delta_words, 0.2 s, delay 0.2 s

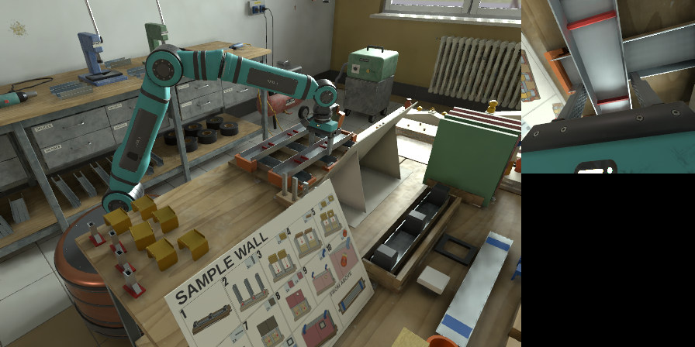R 213 606 1129, 0 100 0, -71 0 70, 71. Base. Camera 664, -2 53 85, 100 4 0

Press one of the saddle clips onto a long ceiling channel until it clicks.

R left 1 up 16 near 1 tipaway 0
